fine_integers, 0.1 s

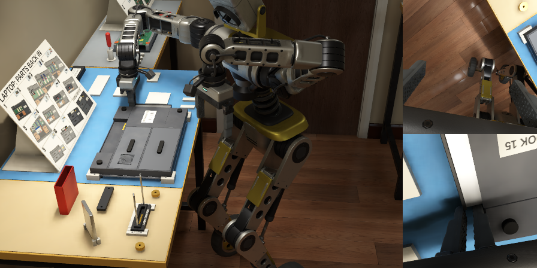R 328 -279 37, 0 1 -100, 67 74 1, 10. L 381 302 270, 0 0 -100, 0 -100 0, 110. Base. Camera 1093 1319 1054, -46 -70 -55, -82 57 -3
32811,-27889,3695,11328,29283,116,1034,38072,30225,27002,31413,24,7,11000,0,0,0

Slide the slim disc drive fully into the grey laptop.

32720,-28645,3695,11200,29333,116,1034,38083,30215,27022,31415,23,10,11000,-1,2,-2
